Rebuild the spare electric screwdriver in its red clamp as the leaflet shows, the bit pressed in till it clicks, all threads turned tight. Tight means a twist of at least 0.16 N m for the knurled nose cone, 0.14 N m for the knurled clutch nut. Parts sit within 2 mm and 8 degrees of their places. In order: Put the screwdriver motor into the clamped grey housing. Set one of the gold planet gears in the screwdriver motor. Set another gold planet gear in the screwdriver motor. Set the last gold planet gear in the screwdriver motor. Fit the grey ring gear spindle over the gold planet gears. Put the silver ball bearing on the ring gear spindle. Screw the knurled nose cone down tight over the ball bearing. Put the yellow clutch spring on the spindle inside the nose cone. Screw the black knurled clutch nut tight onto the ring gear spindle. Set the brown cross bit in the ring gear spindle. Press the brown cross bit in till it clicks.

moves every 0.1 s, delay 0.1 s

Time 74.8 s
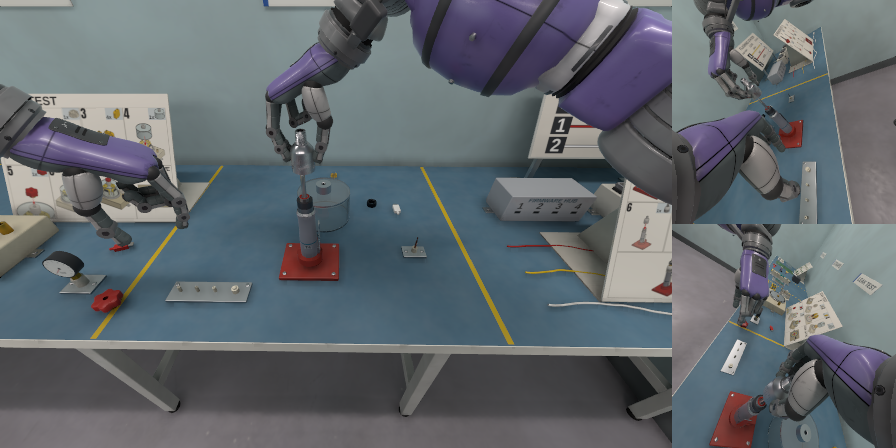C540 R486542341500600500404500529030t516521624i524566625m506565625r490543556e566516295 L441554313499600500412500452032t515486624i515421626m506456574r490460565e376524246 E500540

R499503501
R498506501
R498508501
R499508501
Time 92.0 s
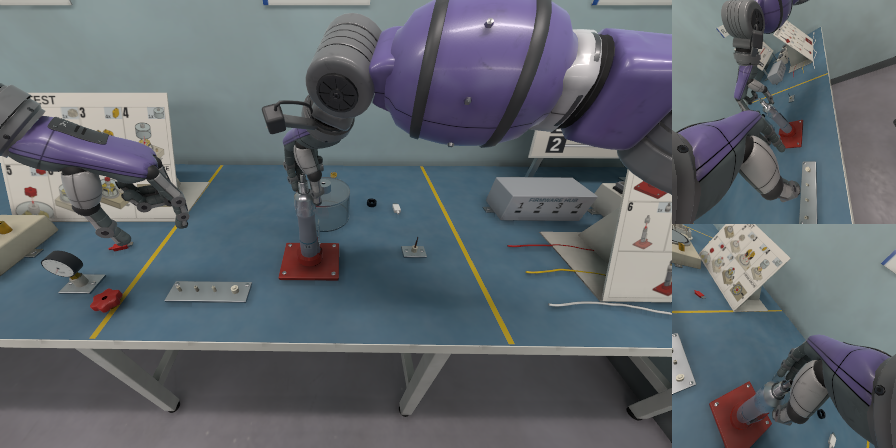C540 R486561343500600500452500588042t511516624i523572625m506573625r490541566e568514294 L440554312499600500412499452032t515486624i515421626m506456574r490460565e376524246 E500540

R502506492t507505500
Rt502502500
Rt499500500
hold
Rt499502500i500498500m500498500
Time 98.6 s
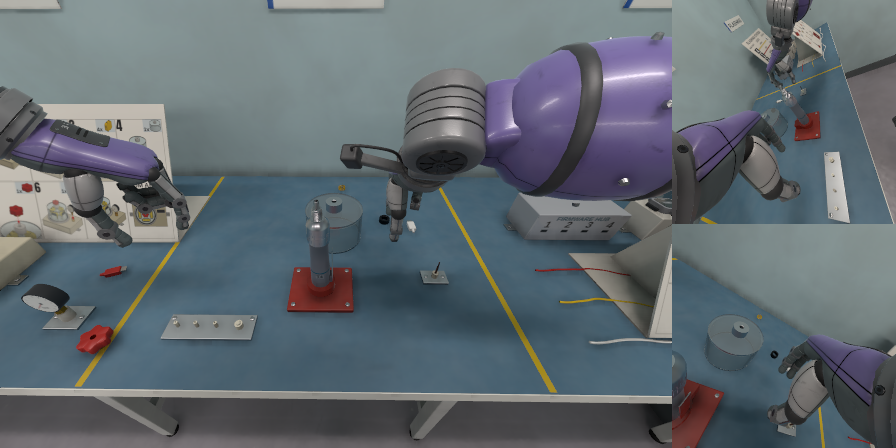C540 R524570334500600500520500598050t515514624i524579625m506579625r490541566e591516283 L441555313499600500412500452032t515486624i515421626m506456574r490460565e376524246 E500540

B557523499
B554521499
B548519500
B538515500
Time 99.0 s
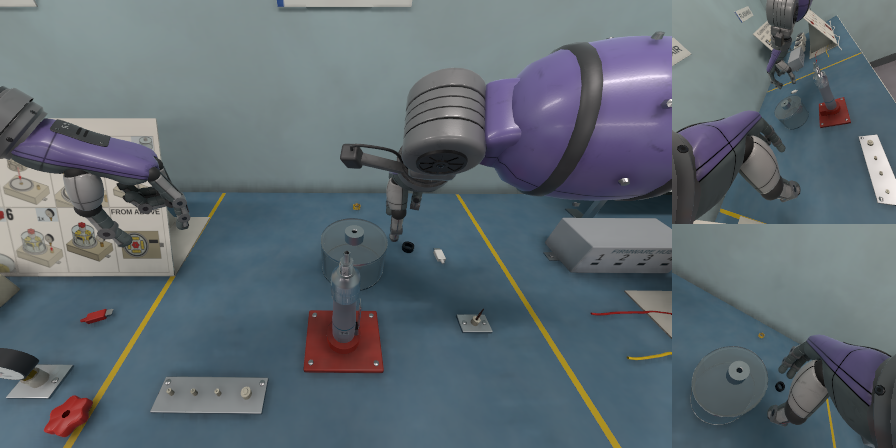C540 R525570334500600500520500598050t515514624i524579625m506579625r490541566e591516282 L441555313499600500412499452032t515486624i515421626m506456574r490460565e376524245 E500540

B527511499
B514506499
hold
hold
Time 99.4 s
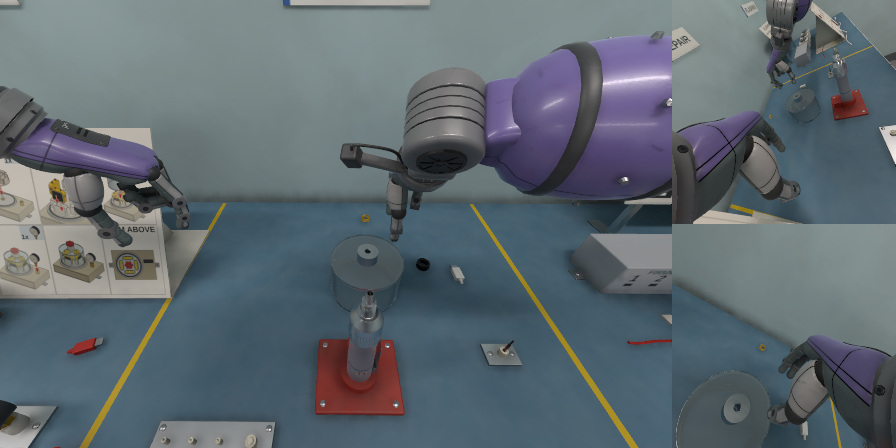C540 R525570334500600500520500598050t515514624i524579625m506579625r490541566e591516282 L441555313500600500412499452032t515486624i515421626m506456574r490460565e376524245 E500540

hold
hold
hold
hold
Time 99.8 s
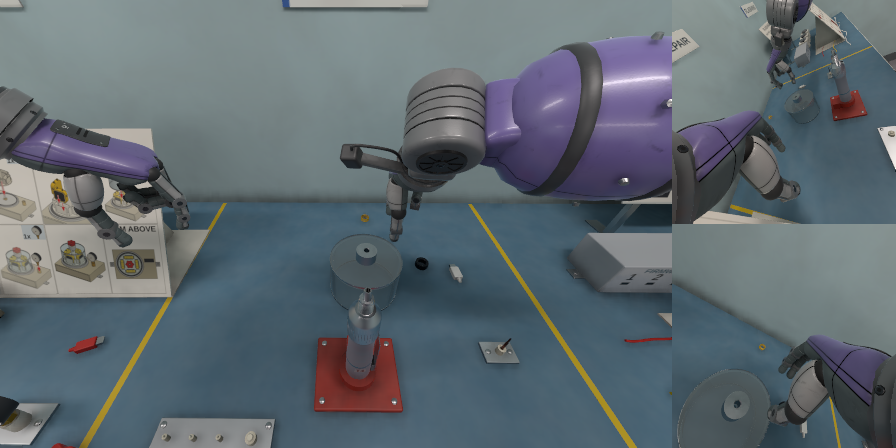C540 R524570334500600500520500598050t515514624i524579625m506579625r490541566e591516283 L441555313499600500412500452032t515486624i515421626m506456574r490460565e376524246 E500540

hold
R499499508500498500500t500504500i500496500m500496500
R498498517500495500500t500508500i499496500r500500499
R496497526500493500500t500502500i500498500m500498500r500499500
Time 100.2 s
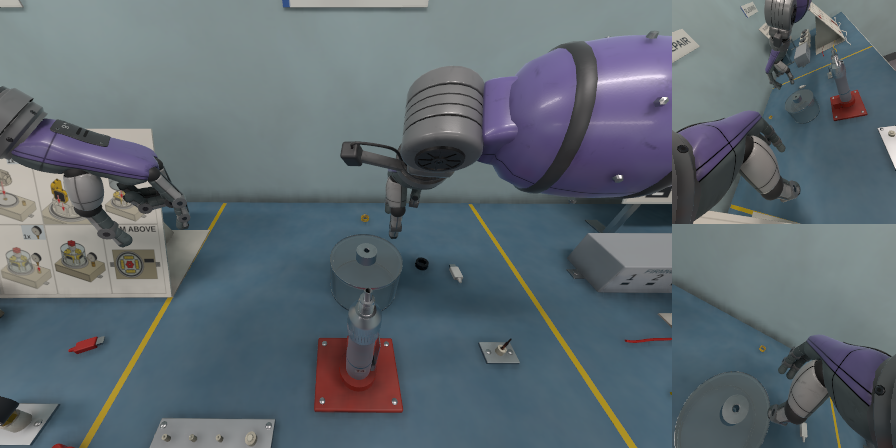C540 R524569337500600500516500599043t515518624i524576625m506576625r490541566e590517283 L441555313499600500412500452032t515486624i515421626m506456574r490460565e376524246 E500540

R495497533500491500500t500505500i500497500m500497500
R494499541500491500500t500499500i500499500m500499500r500500501e487504509
R494502545501491500500i500501500e483505511
R494506546501491500500i500501500m500501500e480508513
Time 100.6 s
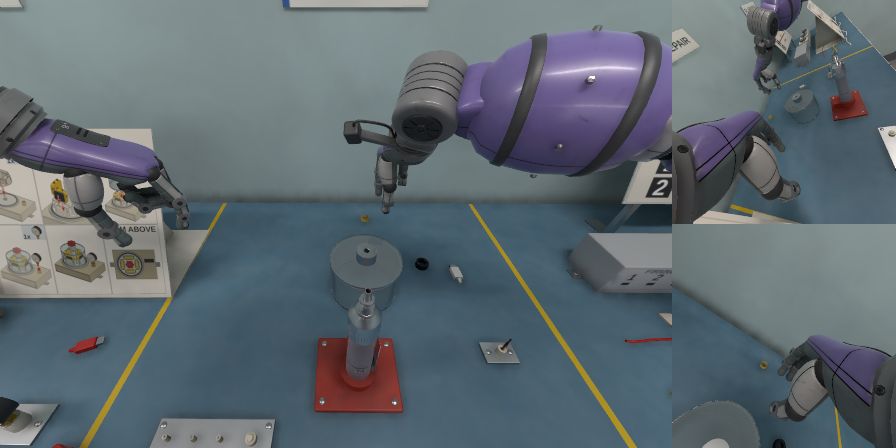C540 R522569354500600499503501600041t515519624i524574625m506574625r490540566e584518287 L441555313499600500412499452032t515486624i515421626m506456574r490460565e376524246 E500540

R494510546501491500500e476510514
R494517543501491501500e476513513
R494525539501491501500
R496529530501493500500
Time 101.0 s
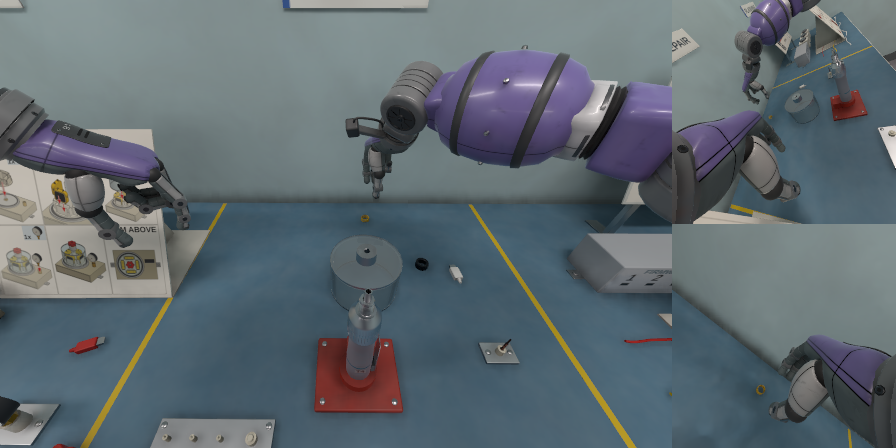C540 R519576373500600499489501599042t515518624i524575625m506575625r490540567e574525293 L441555313499600500412499452032t515486624i515421626m506456574r490460565e376524246 E500540

R498532520501495500500
R499529511501497500500
R499525505
R499518501
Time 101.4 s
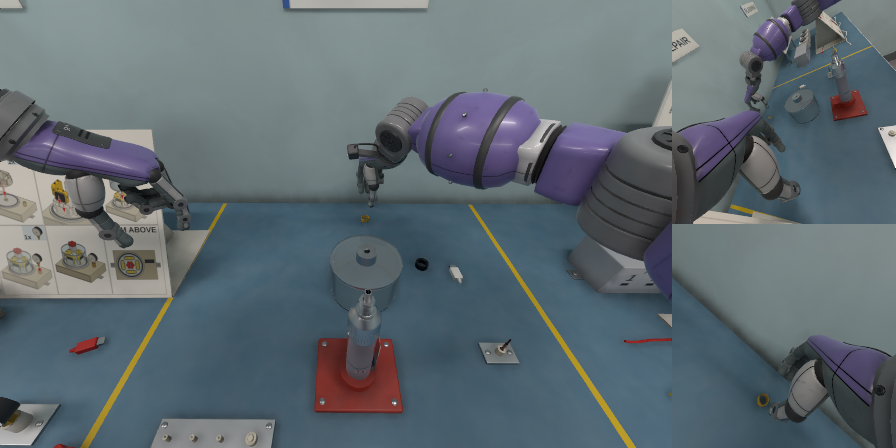C540 R519589379500600500484500599042t515518624i524575625m506575625r490540567e569532295 L441555313499600500412499452032t515486624i515421626m506456574r490460565e376524246 E500540

R500512500
R500506500
hold
hold
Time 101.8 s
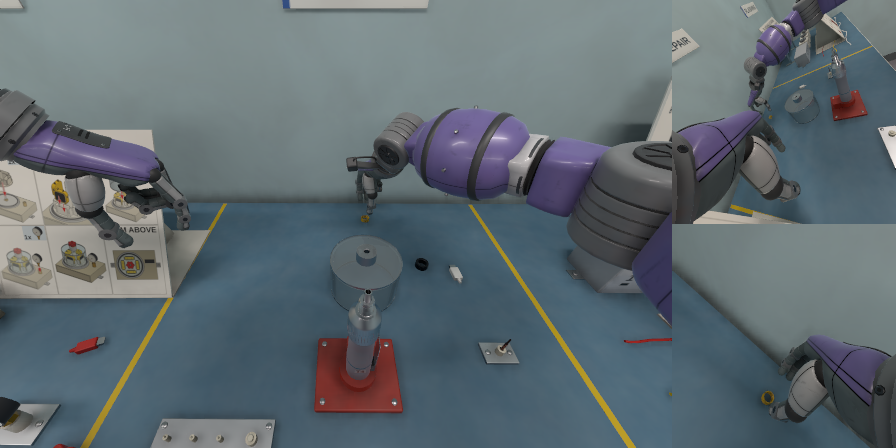C540 R519592379500600500484500599042t515518624i524575625m506575625r490540567e569534295 L441555313499600500412500452032t515486624i515421626m506456574r490460565e376524246 E500540

hold
R501504500t500505500i500495500m500495500
R501509500
R501514500t500505500i500495500m500495500
R500516500t500504500i500495500m500495500e498505501
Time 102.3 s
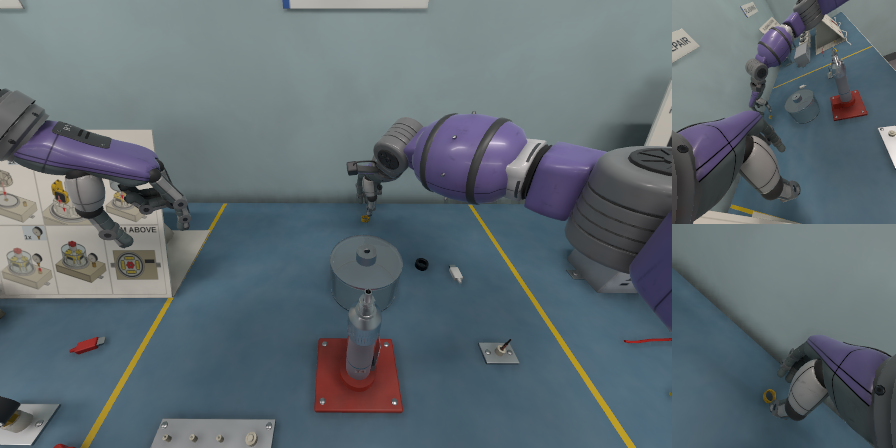C540 R519595379500600500484500599032t515523624i524570625m506570625r490540567e568536295 L441555313499600500412500452032t515486624i515421626m506456574r490460565e376524246 E500540

R500517500t500504500i500495500m500495500
R500514500t500504500i500495500m500495500
R501510500t500504500i500495500m500495500
R500506500t500504500i500495500m500495500
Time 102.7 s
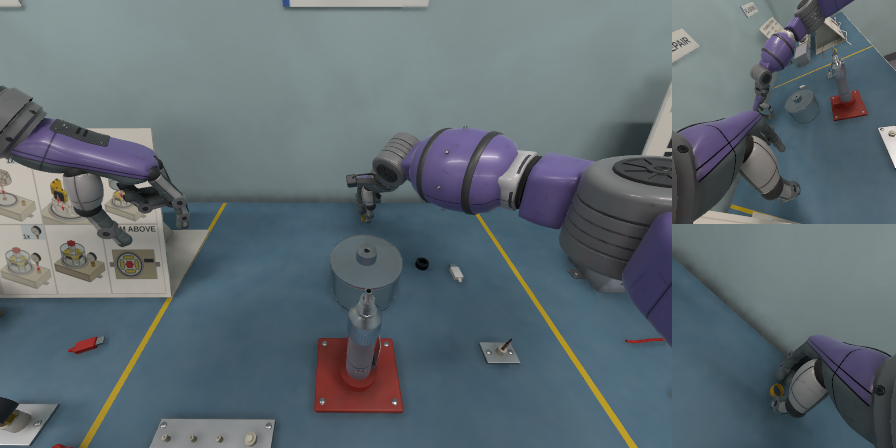C540 R519601378500600500484500599021t515528624i524564625m506564625r490540567e568538295 L441555313499600500412500452032t515486624i515421626m506456574r490460565e376524246 E500540

R500502500t500504500i500495500m500495500
Rt500504500i500495500m500495500
Rt500499500i500499500m500495500
Rt500504499i499498499m500499499r500500499
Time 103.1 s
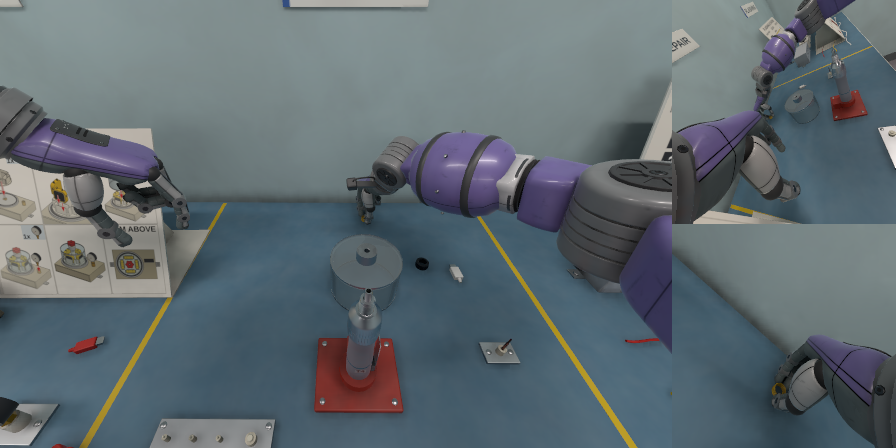C540 R519601378500600500484500599016t515529625i524560626m506559626r490540567e568538295 L441555313499600500412500452032t515486624i515421626m506456574r490460565e376524246 E500540

Rt501508498i499498499m500499499r500500497
Rt500508498m500500499
R500499500i500497499m500498499r500500497
R500494499m500497499r500500497
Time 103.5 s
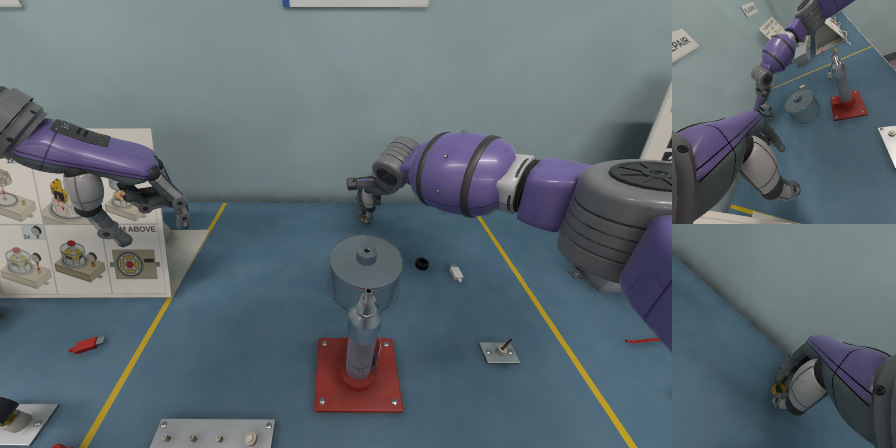C540 R519602378500600500484500599015t515531624i524560626m506560626r490540564e568538295 L441555313499600500412500452032t515486624i515421626m506456574r490460565e376524246 E500540

R499488498
R497481492t501506499r500501498
R494475483r500501498
R492467475e515477496
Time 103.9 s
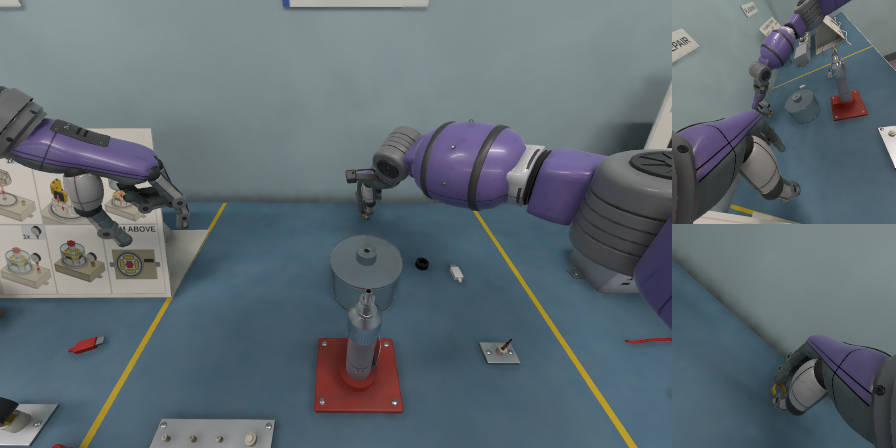C540 R518594375500600500484500599014t515530625i524560625m507560626r490541560e571534294 L441555313499600500412500452032t515486624i515421626m506456574r490460565e376524246 E500540

R490463469i499496499
R489462466
R488461464
R487460463e509475494
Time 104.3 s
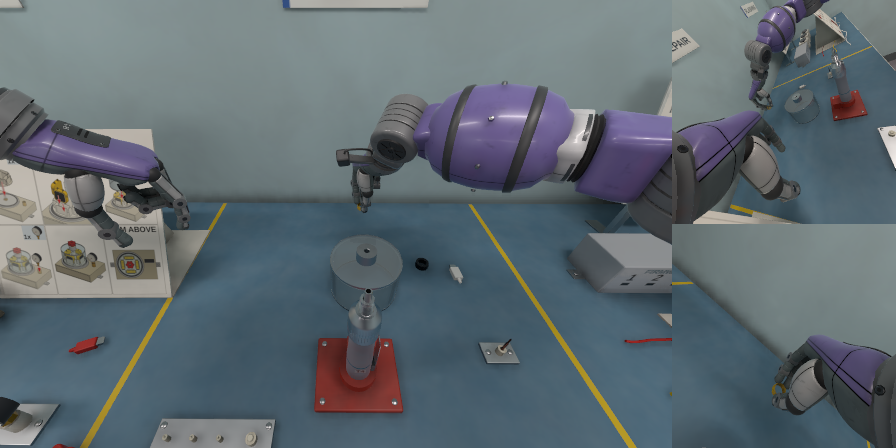C540 R514580363500600501484499599014t515530625i524559625m506559625r490541560e577526292 L441555313499600500412500452032t515486624i515421626m506456574r490460565e376524246 E500540

R487461463e506474493
R487461463e505476493
R488462463e501477494
R487461463e501476493
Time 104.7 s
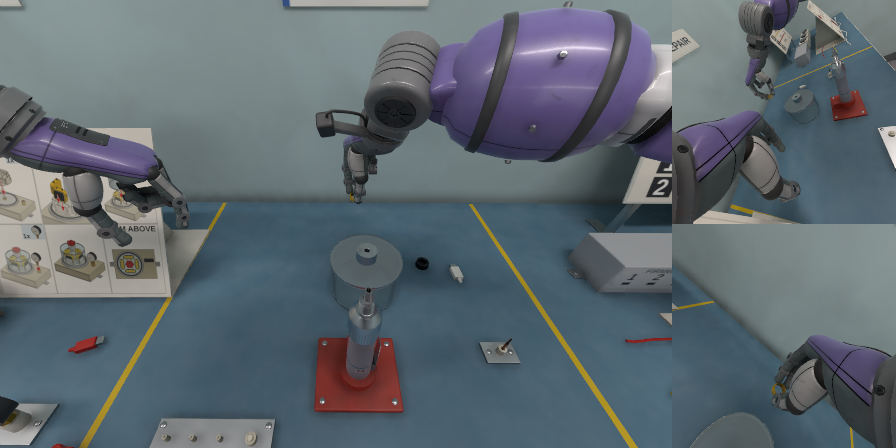C540 R507560345500600501484499599014t515530625i524559625m506559625r490541559e581513288 L441555313499600500412500452032t515486624i515421626m506456574r490460565e376524246 E500540

R487464464e498478494
R488466468e495479495
R490472472e495481495
R492478478
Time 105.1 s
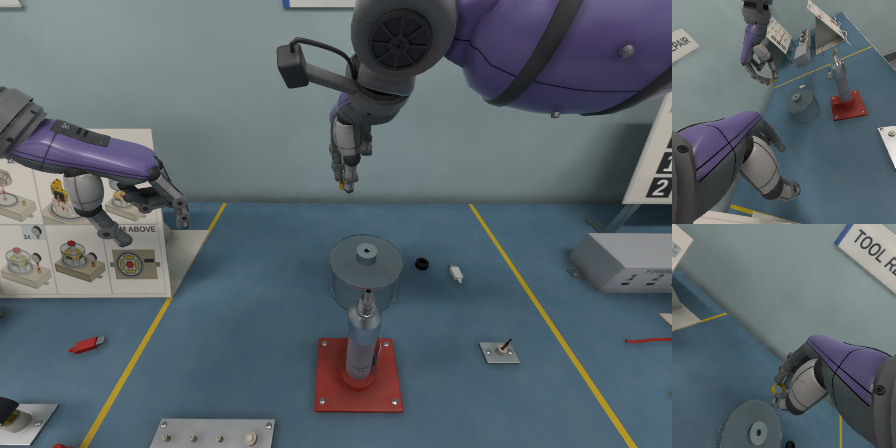C540 R502546330500600501484499599014t515530625i524559625m506559625r490541559e579504286 L441555313499600500412500452032t515486624i515421626m506456574r490460565e376524246 E500540

R494484484499500500500
R497491491
hold
R500500500
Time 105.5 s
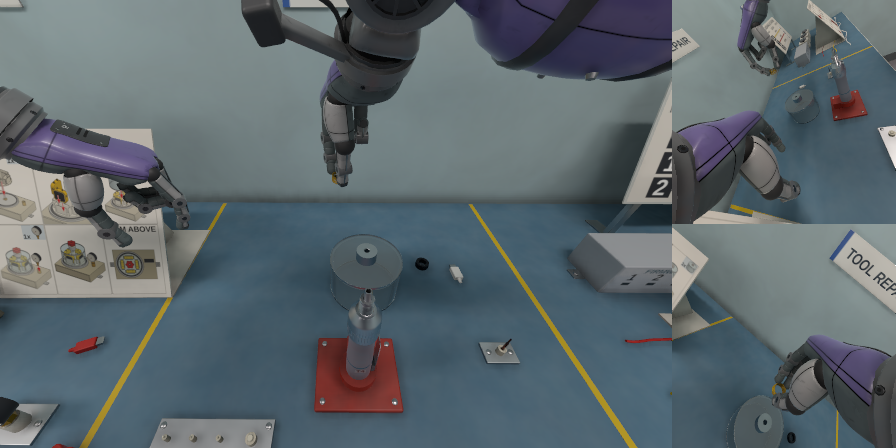C540 R501541326500600500484500599014t515530625i524559625m506559625r490541559e579501285 L441555313499600500412500452032t515486624i515421626m506456574r490460565e376524246 E500540

hold
B499500500
B491498500
B478496499
B463494499
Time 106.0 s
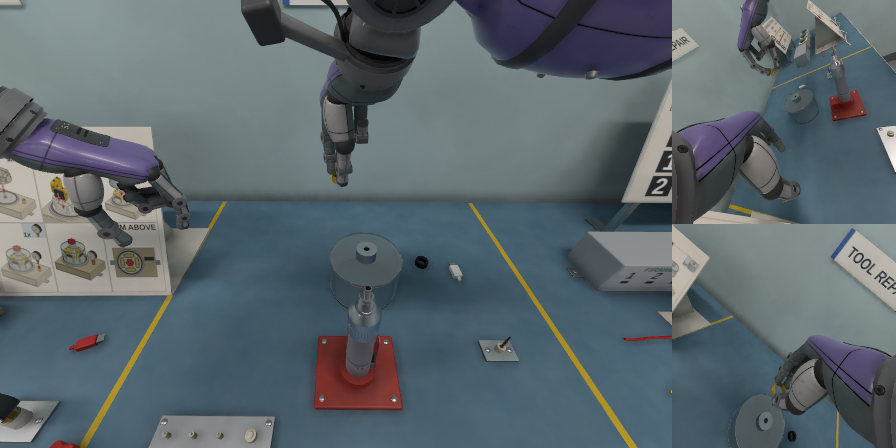C540 R501542326500600499484501599014t515530625i524559625m506559625r490541560e579501284 L441555312500600500412499452032t515486624i515421626m506456574r490460565e376524245 E500540

B452492499
B445490499
B445490498
B449491498
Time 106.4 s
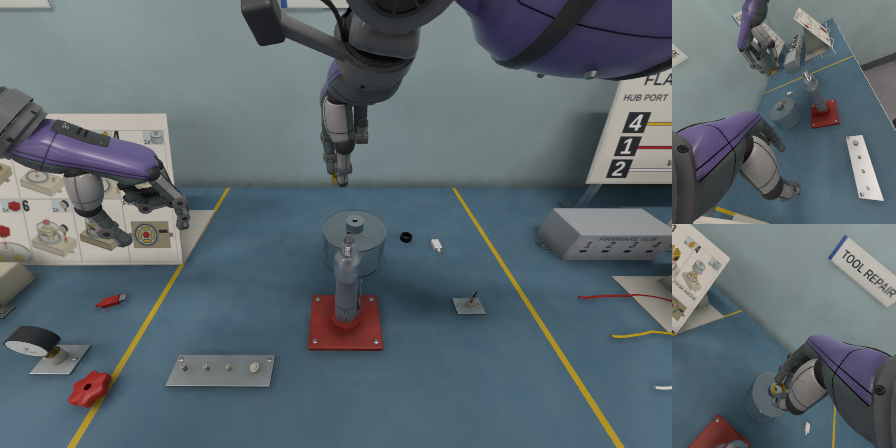C540 R501541326500600500484500599014t515530625i524559625m506559625r490541559e578501285 L441555313499600500412500452032t515486624i515421626m506456574r490460565e376524246 E500540

B460493499
B471495499
B487498500
hold
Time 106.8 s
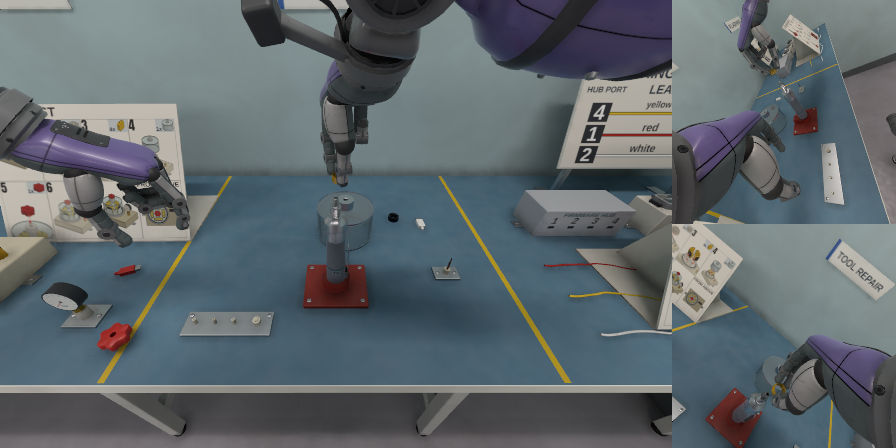C540 R501541326500600500484500599014t515530625i524559625m506559625r490541559e578502287 L440555313499600500412500452032t515486624i515421626m506456574r490460565e376524247 E500540

hold
hold
hold
hold
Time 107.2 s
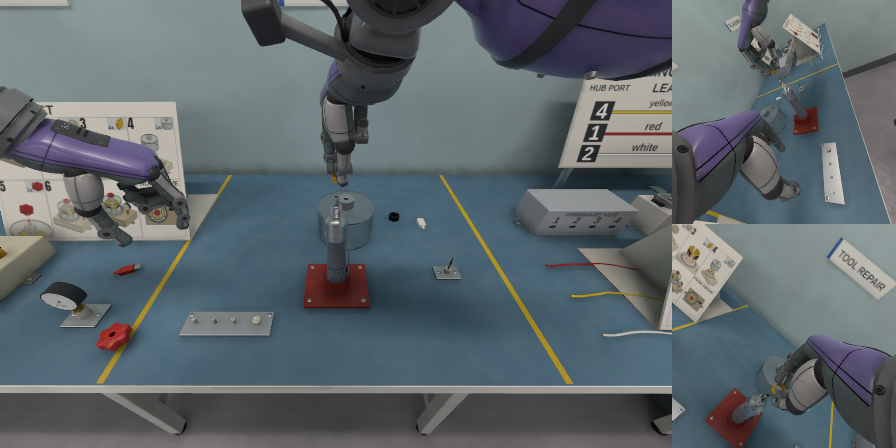C540 R501541326500600500484500599014t515530625i524559625m506559625r490541559e579501285 L441555313499600500412500452032t515486624i515421626m506456574r490460565e376524246 E500540

hold
hold
R499505500
R498511500
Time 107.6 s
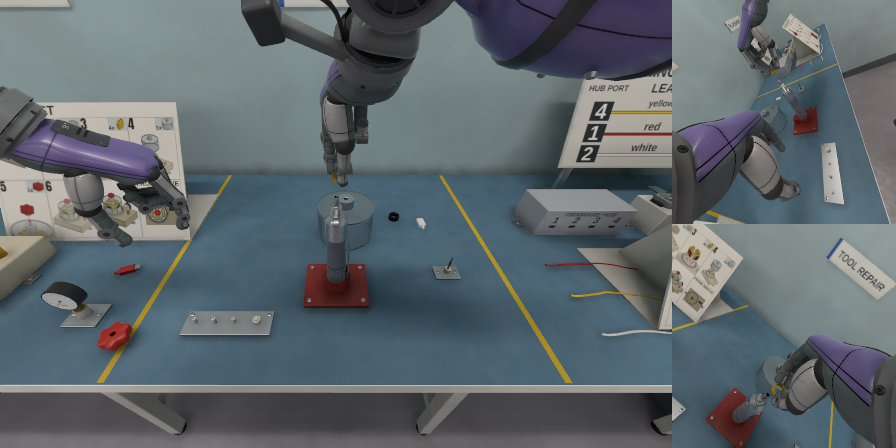C540 R501541326500600500484500599014t515530625i524559625m506559625r490541559e578501285 L441555313499600500412500452032t515486624i515421626m506456574r490460565e376524246 E500540

R497514500
R497513500
R498510499
R499508500
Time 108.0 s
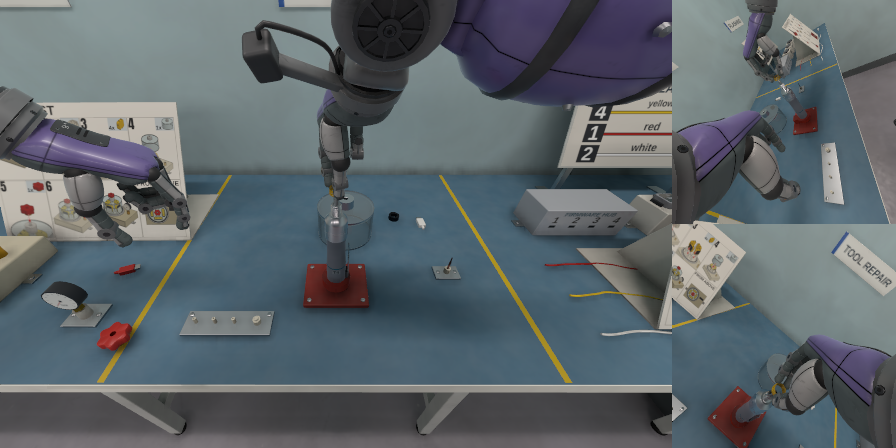C540 R500547326500600500484500599014t515530625i524559625m506559625r490541559e578504286 L441555313499600500412500452032t515486624i515421626m506456574r490460565e376524246 E500540

R500510500
R500513500
R500514500
R500513500
